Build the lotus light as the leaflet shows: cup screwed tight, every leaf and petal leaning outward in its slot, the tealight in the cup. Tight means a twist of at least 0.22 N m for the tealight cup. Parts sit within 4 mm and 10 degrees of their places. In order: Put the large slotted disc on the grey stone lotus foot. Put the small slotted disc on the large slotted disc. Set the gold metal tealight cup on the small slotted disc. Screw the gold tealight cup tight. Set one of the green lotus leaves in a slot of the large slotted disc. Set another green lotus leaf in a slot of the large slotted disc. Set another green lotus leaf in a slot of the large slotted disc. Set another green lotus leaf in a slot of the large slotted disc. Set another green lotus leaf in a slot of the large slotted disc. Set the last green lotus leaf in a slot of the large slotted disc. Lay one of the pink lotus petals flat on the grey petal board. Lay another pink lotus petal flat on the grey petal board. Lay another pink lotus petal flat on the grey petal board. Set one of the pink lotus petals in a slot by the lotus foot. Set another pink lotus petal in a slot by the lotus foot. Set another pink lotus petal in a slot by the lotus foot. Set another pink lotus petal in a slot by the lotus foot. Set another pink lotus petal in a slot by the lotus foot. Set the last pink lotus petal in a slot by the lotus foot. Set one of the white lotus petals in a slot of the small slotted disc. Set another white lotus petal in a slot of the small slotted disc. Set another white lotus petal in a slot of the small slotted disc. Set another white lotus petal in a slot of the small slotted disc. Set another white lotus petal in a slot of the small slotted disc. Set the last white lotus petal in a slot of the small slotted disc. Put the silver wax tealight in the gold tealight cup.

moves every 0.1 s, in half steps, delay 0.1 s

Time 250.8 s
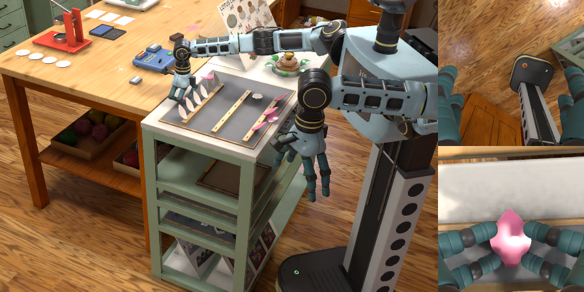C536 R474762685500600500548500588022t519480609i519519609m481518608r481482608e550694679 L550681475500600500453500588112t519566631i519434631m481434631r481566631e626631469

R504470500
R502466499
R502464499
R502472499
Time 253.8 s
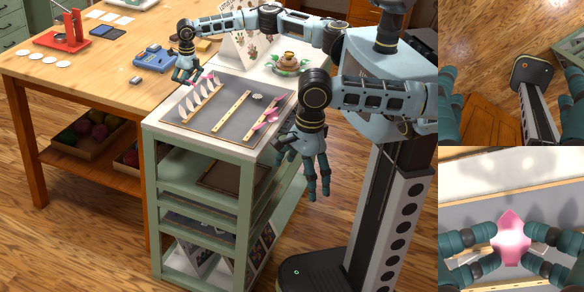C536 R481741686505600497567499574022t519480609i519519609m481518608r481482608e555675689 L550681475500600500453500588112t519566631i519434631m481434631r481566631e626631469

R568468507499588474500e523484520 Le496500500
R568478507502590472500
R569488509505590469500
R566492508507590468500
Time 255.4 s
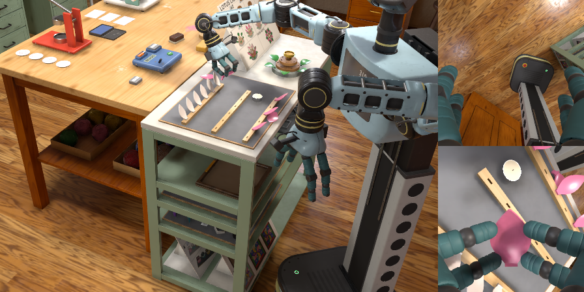C536 R521736691549584475525459412022t519480609i519519609m481518608r481482608e570674700 L550681475500600500453500588112t519566631i519434631m481434631r481566631e626631469

R571502508538570455500
R573508509538566455500
R573512509537560458500
R571520508535554461500
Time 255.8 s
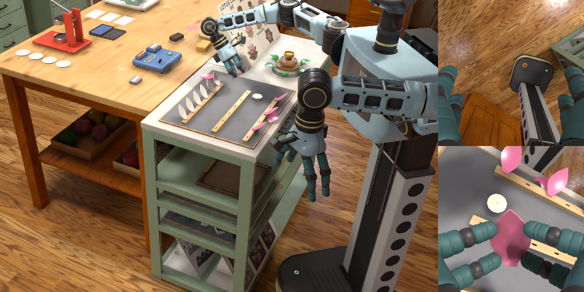C536 R532736692558576471481478404022t519480609i519519609m481518608r481482608e575675702 L550681475500600500453500588112t519566631i519434631m481434631r481566631e626631469

R565530507531546467500
R558542505522532476500
R549552505513518485500
R533554504
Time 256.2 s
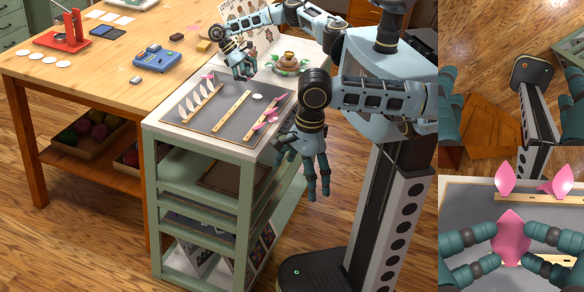C536 R543742693564570468456499410022t519480609i519519609m481518608r481482608e579675704 L550681475500600500453500588112t519566631i519434631m481434631r481566631e626631469

R518548500
R509534500
hold
hold
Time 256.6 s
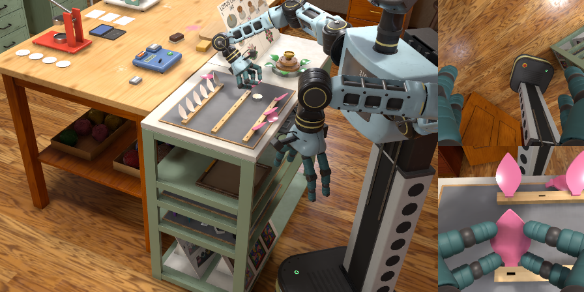C536 R546749693565569467454501411022t519480609i519519609m481518608r481482608e578676703 L549681475500600500453500588112t519566631i519434631m481434631r481566631e626631469

hold
R502498499
hold
R496500502501500502500
R488502508502500504500
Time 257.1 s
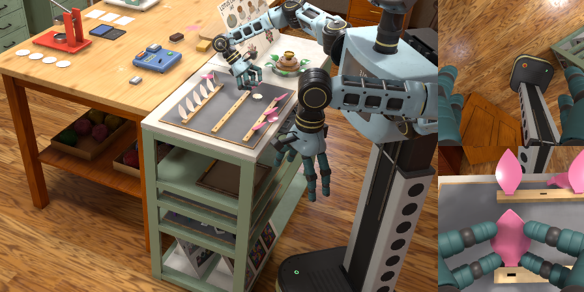C536 R546750693565569467454501411022t519480609i519519609m481518608r481482608e578676703 L550681475500600500453500588112t519566631i519434631m481434631r481566631e626631469

R485506510
R488510508502500504500
R493512503
R498512501
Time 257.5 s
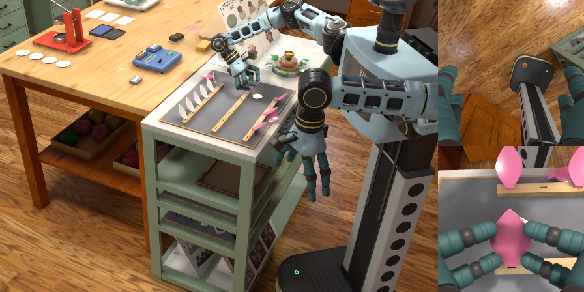C536 R543751695564570468454501411022t519480609i519519609m481518608r481482608e576677702 L550681475500600500453500588112t519566631i519434631m481434631r481566631e626631469

R500512500
R502512499
R502510499
hold
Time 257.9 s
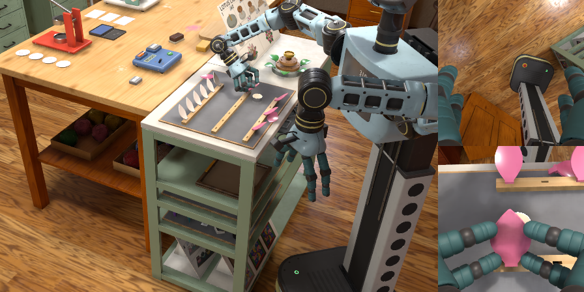C536 R543753695563571468454501411022t519480609i519519609m481518608r481482608e574677702 L550681475500600500453500588112t519566631i519434631m481434631r481566631e626631469

hold
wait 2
R502500499
R502504499
R502506499
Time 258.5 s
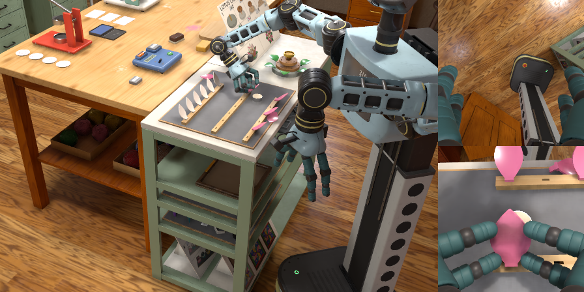C536 R543754695563571468454501411022t519480609i519519609m481518608r481482608e574677702 L550681475500600500453500588112t519566631i519434631m481434631r481566631e626631469

R502506499i500496498
Ri500497498m500499499r500501499
Rt500499500i500500499m500502500r500498500
Rt500498500i500503500m500504501r500496501
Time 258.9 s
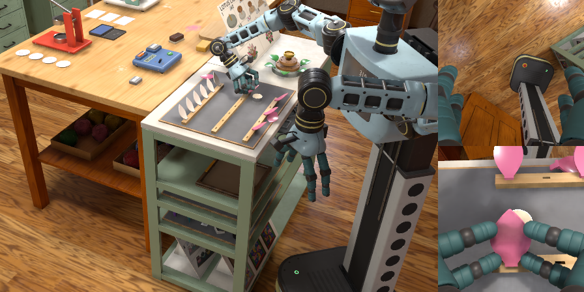C536 R543755695563571468454501411022t519480609i519519609m481518608r481482608e574678702 L550681475500600500453500588112t519566631i519434631m481434631r481566631e626631469

Rm500504501
Rr500497501
Rt500497500i500503500m500504500r500497500
Rm500503500r500497500
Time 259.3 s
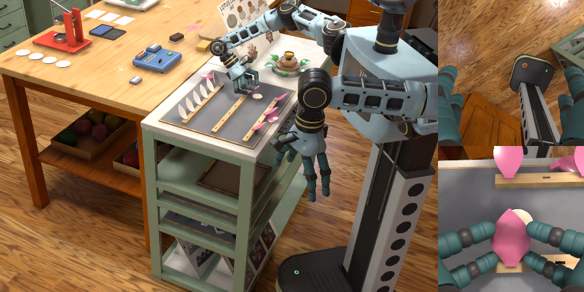C536 R543755695563571468454501411027t519478609i519522609m481522609r481478609e574678702 L550681475500600500453500588112t519566631i519434631m481434631r481566631e626631469

Rt500497501i500504501m500504501r500496501
Rt500498501m500502501
Ri500502501
hold
Rt500499501i500501501m500502501r500499501
hold
Rt500499501m500501501
hold
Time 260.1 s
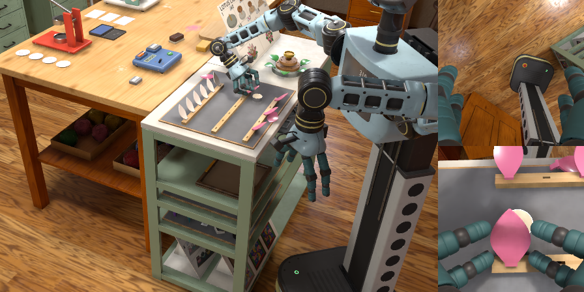C536 R543755695563571468454501411038t519473611i519527612m481527612r481473612e574678702 L550681475500600500453500588112t519566631i519434631m481434631r481566631e626631469

Rt500498501i500502501m500501501r500499501
hold
Rm500501501r500499501
Ri500501501
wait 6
R484480508
R467458518498498501500
R453438522493490508500
R451428523484476517500t500499501m500501501r500499501
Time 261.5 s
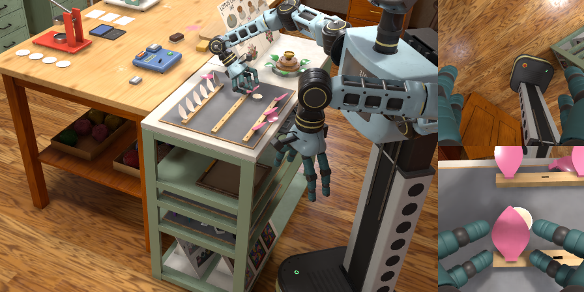C536 R540751696563571468455500411038t519473611i519528612m481527612r481473612e572678701 L550681475500600500453500588112t519566631i519434631m481434631r481566631e626631469

R457432521473458526500
R463440520464444535500
R467452518458432542500
R467462518455426546500
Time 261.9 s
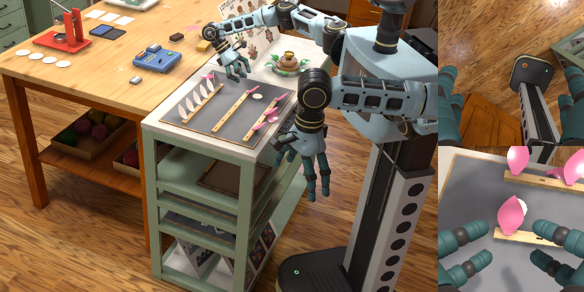C536 R532741700559575471477481405039t519472612i519528612m481528613r481472612e571676701 L550681475500600500453500588112t519566631i519434631m481434631r481566631e626631469

R466472516457422545500
R466480516459420544500
R466486516461418543500
R466488516463416542500
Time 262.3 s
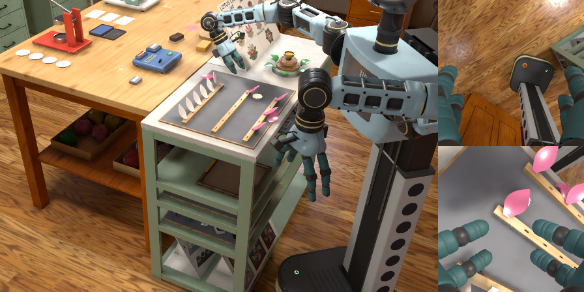C536 R526737703550583475525458413039t519472612i519528612m481528613r481472612e572675701 L550681475500600500453500588112t519566631i519434631m481434631r481566631e626631469

R466492516464416541500e498492501
R466492516466414541500e498492501
R468494516470412539500e501492502
R468496517472410540500e500496500
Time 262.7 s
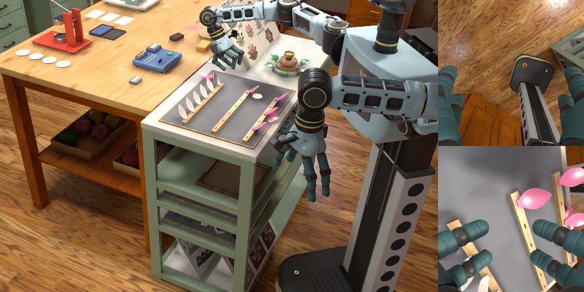C536 R520736706541589479570455445039t519472612i519528612m481528613r481472612e571674701 L550681475500600500453500588112t519566631i519434631m481434631r481566631e626631469

R468496517476408538500e504496503
R468498517478408537500e503496501
R468498516481406535500
R468498516482406533500
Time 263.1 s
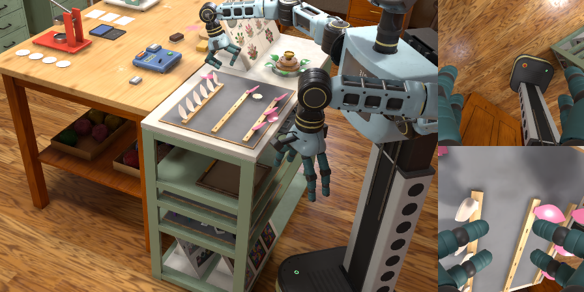C536 R514735709531594485595468494039t519472612i519528612m481528613r481472612e572673701 L550681475500600500453500588112t519566631i519434631m481434631r481566631e626631469

R468498516484406532500
R466498516488404530500
R465500519491404531500
R463500520494404529500
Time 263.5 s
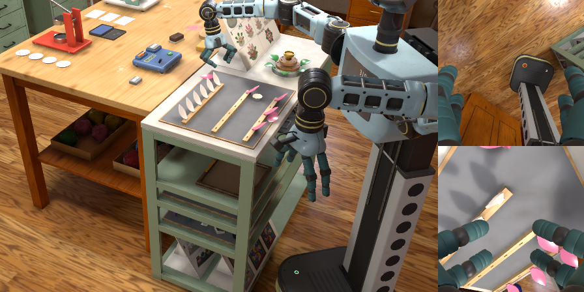C536 R508736712520597490588486546039t519472612i519528612m481528613r481472612e572673701 L550681475500600500453500588112t519566631i519434631m481434631r481566631e626631469

R463500520495406527500
R462502518498408523500
R462504518501416521500
R464504517502424519500
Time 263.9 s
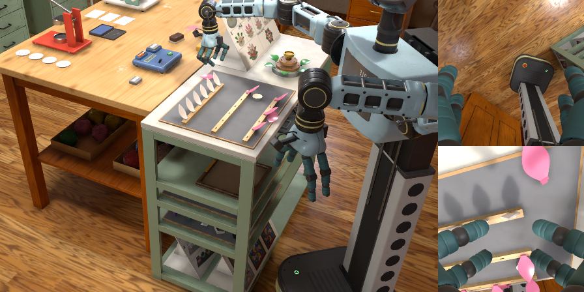C536 R502736716510599495554499584039t519472612i519528612m481528613r481472612e570673700 L550681475500600500453500588112t519566631i519434631m481434631r481566631e626631469

R468506517503436516500
R472510516504446513500
R474512515504462509500
R475512512503474507500
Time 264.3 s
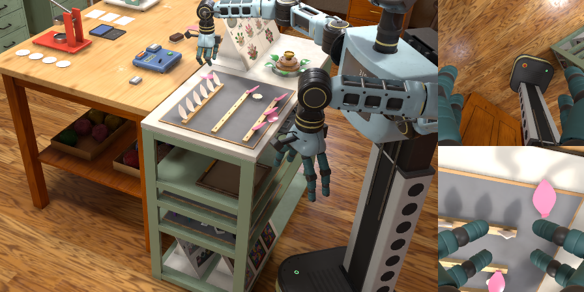C536 R496738719502600499521500598039t519472612i519528612m481528613r481472612e568674699 L550681475500600500453500588112t519566631i519434631m481434631r481566631e626631469

R482508509
hold
hold
hold
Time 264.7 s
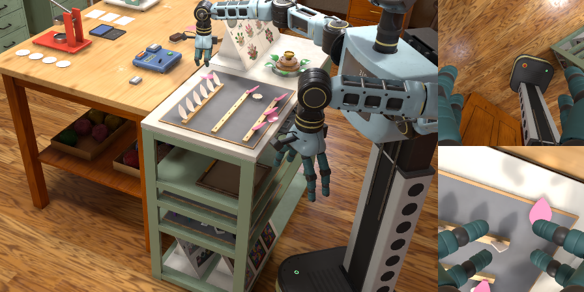C536 R493739720500600500513500599039t519472612i519528612m481528613r481472612e566674697 L549681475500600500453500588112t519566631i519434631m481434631r481566631e626631469

hold
B497496500
B491487499
B483477498
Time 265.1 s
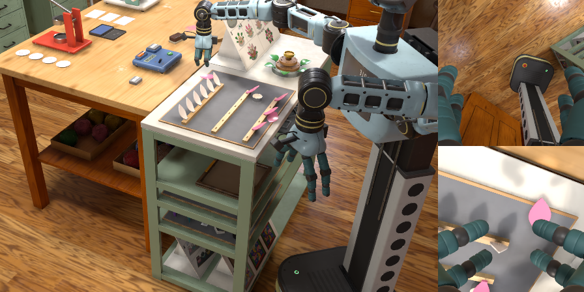C536 R493739721500600501513499599039t519472612i519528612m481528613r481472612e567674700 L550681475500600501453499588112t519566631i519434631m481434631r481566631e627631472

B480472497
B484477497
B492489498
hold
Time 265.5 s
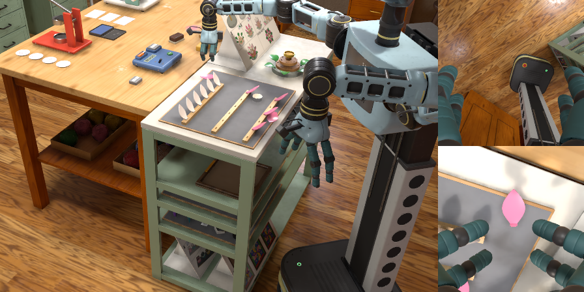C536 R500740736500600500514500599039t519472612i519528612m481528613r481472612e571674710 L555680490499600500453500588112t519566631i519434631m481434631r481566631e630631482

hold
hold
hold
hold
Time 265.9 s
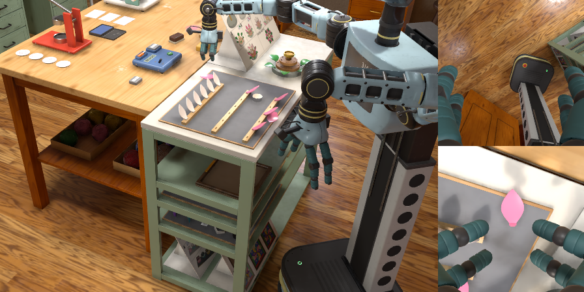C536 R498739732500600501514499599039t519472612i519528612m481528613r481472612e571674710 L553682486500600501453499588112t519566631i519434631m481434631r481566631e630631481

hold
hold
hold
hold
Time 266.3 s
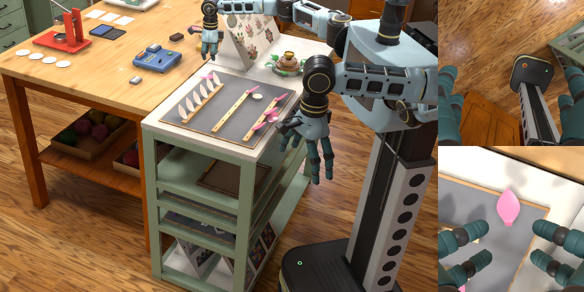C536 R499739734500600500514500599039t519472612i519528612m481528613r481472612e571674710 L554681488500600500453500588112t519566631i519434631m481434631r481566631e630631482

hold
hold
hold
R502516499
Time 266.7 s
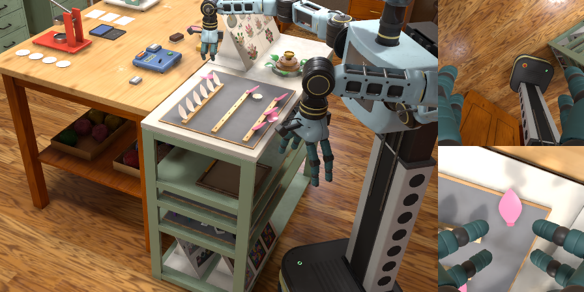C536 R499739734500600500514500599039t519472612i519528612m481528613r481472612e571674710 L554681488500600500453500588112t519566631i519434631m481434631r481566631e630631481

R499534498
R500548500
R500550500
R502546499498498501500
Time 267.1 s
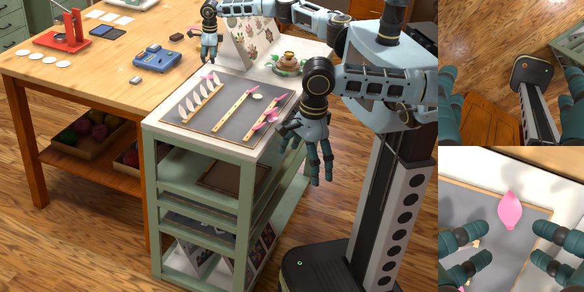C536 R499745734500600500514500599039t519472612i519528612m481528613r481472612e570676709 L553681488500600500453500588112t519566631i519434631m481434631r481566631e630631481

R504538498
hold
R502510499
R502502499
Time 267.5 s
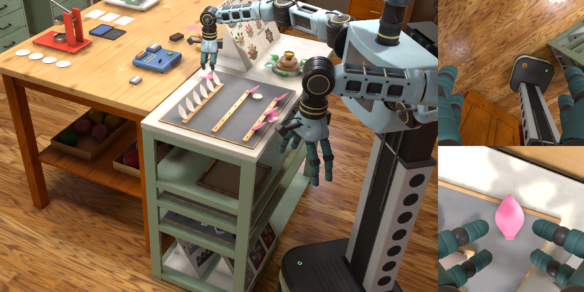C536 R499751734500600500513500599039t519472612i519528612m481528613r481472612e569678708 L554681488500600500453500588112t519566631i519434631m481434631r481566631e630631481

hold
hold
hold
R501514497t500502499i500498499m500498499r500502499
R500528496501502502500t500504499i500494498m500494498r500505498
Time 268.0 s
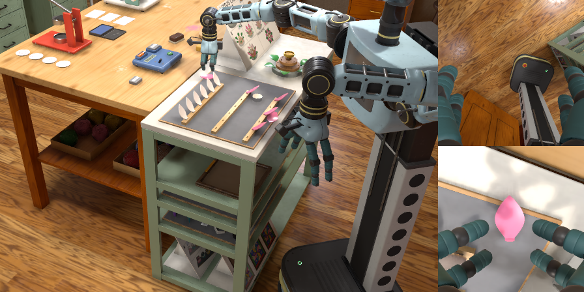C536 R499751734500600500513500599039t519472612i519528612m481528613r481472612e569678708 L554681488500600500453500588112t519566631i519434631m481434631r481566631e630631481

R500540496t500501499i500498499m500498499r500502499
R501542497t500503499i500495498m500495498r500505498
R504540498t500499500i500503501m500502500r500498500
R502534499t500499500
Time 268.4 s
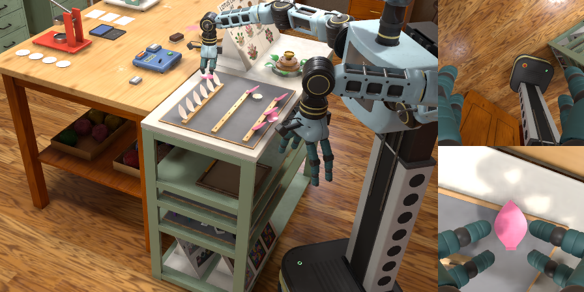C536 R498757733500600500514500599032t519475611i519524610m481524611r481476611e567680707 L553681488500600500453500588112t519566631i519434631m481434631r481566631e630631481

R504528500
R502522499i500501500m500501500r500499500
R502516499t500502499i500497498m500497498r500503498
R502508499t500501499i500499499m500499499r500501499
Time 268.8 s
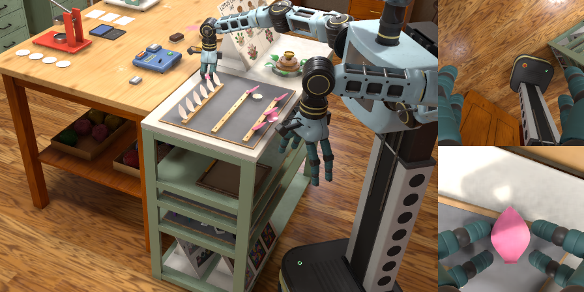C536 R498762733500600500514500599036t519474611i519526611m481526611r481473611e565682705 L554681488500600500453500588112t519566631i519434631m481434631r481566631e630631481

Rt500502499i500497499m500497499r500503499
Rt500504498i500495498m500495498r500506498
Rt500505498i500493497m500493497r500507497
R502500499t500507496i500491495m500491495r500509495
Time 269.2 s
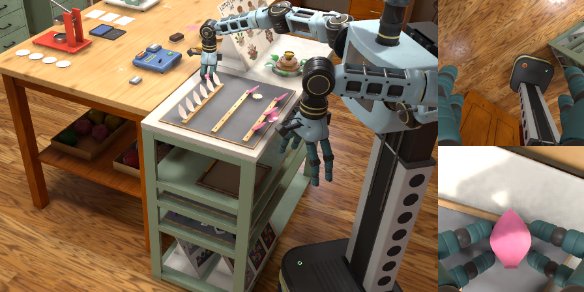C536 R498763733499600500514500599029t519477609i519523610m481522609r481478609e565683705 L554681488500600500453500588112t519566631i519434631m481434631r481566631e630631481

Rt500506497i500492496m500492496r500508496
Ri500495497
Rt500503499i500496498m500497499r500504499
Rr500503499
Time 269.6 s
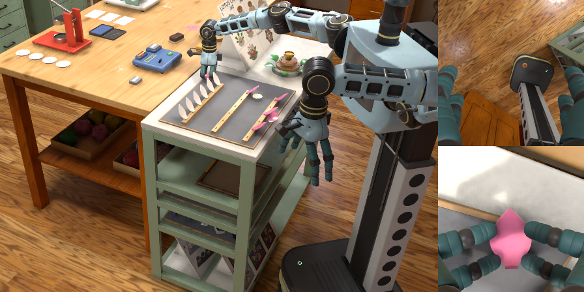C536 R498763733499600500514500599023t519480608i519520608m481518607r481482607e565683705 L554681488500600500453500588112t519566631i519434631m481434631r481566631e630631481

Rt500501500i500497499m500499500r500502500
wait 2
R504494498500498500500
R504490500
R504482500
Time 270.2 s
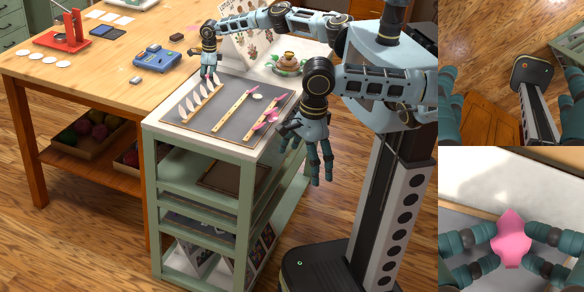C536 R498763733500600500513500599023t519480608i519520609m481518607r481481608e566682705 L554681488500600500453500588112t519566631i519434631m481434631r481566631e630631481

R504478500
R504472500
R504470498
R504466498
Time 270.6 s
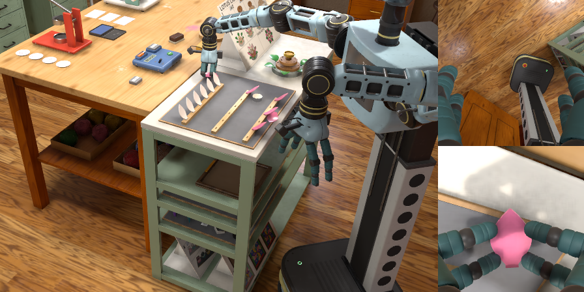C536 R499760733500600500513500599023t519481608i519520609m481518607r481482608e567681707 L554681488500600500453500588112t519566631i519434631m481434631r481566631e630631481

R502466499
R502472499
hold
hold
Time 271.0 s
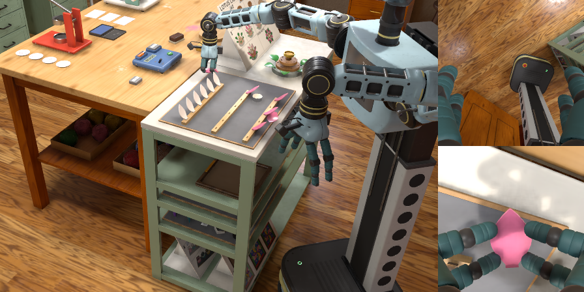C536 R499755733499600500513500599023t519481608i519520609m481518607r481482608e568679708 L554681488500600500453500588112t519566631i519434631m481434631r481566631e630631481

hold
hold
R506476490501506497500
R511454481500514496500
R517436470498534492500
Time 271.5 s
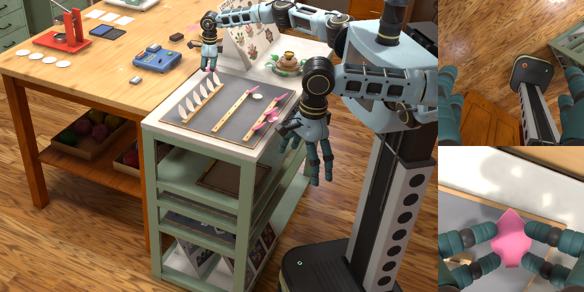C536 R499753733500600500514500599023t519481608i519520609m481518607r481482608e569678709 L553681488500600500453500588112t519566631i519434631m481434631r481566631e630631481

R523436460494554487500
R529446450494574483500i500497498
R533460444496586478500
R533472440499592474500
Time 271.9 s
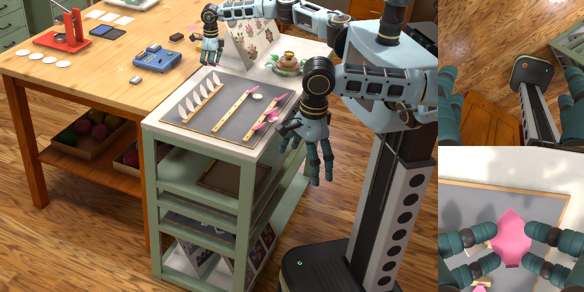C536 R502744727506600497543500590023t519481608i519520609m481518608r481482608e573675711 L554681488500600500453500588112t519566631i519434631m481434631r481566631e630631481

R532482438500596473500
R531490441502596472500
R532494442505596469500m500498499
R532498442509596467500
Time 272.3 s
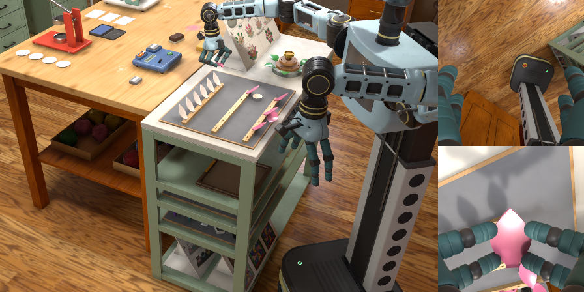C536 R507741717517598491582491557023t519481608i519520609m481518608r481482608e573675711 L554681488500600500453500588112t519566631i519434631m481434631r481566631e630631481

R531498445510596466500
R530500446514596464500e483498493
R528500447516594464500
R528498447519592462500
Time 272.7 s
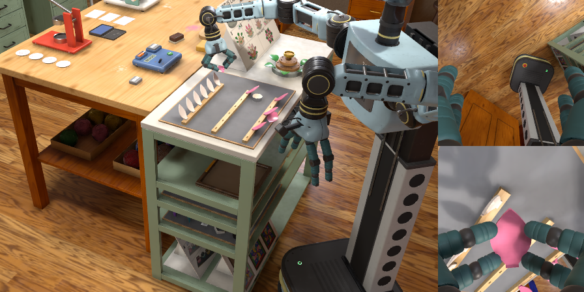C536 R512741708528595485596472507022t519481608i519520608m481518608r481482608e571675710 L554681488500600500453500588112t519566631i519434631m481434631r481566631e630631481

R529500449521592461500
R529500449524590457500
R529500449528588456500
R530500448529586455500
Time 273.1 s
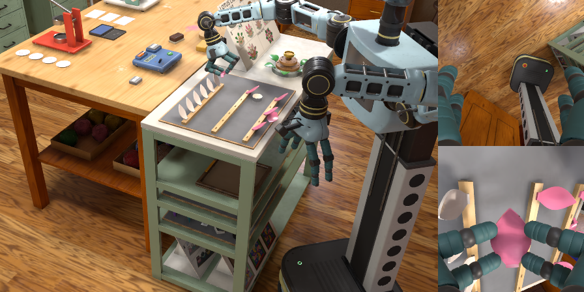C536 R516741700539589478578455456022t519481608i519520608m481518608r481482608e569676709 L554681488500600500453500588112t519566631i519434631m481434631r481566631e630631481

R530500448534584455500
R530500446536584454500
R531498445537582453500
R532500442539580452500
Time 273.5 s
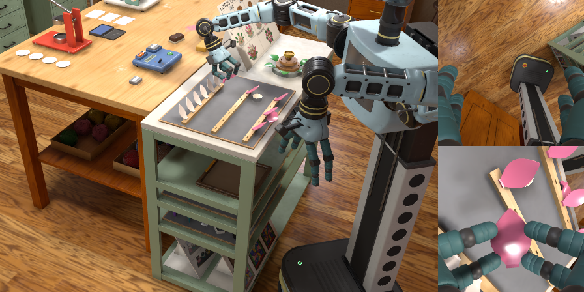C536 R521741691550583473536452420022t519481608i519519608m481518608r481482608e568677708 L554681488500600500453500588112t519566631i519434631m481434631r481566631e630631481

R534500442541576452500
R533502440541572452500
R534504437541568452500
R534508437540560454500
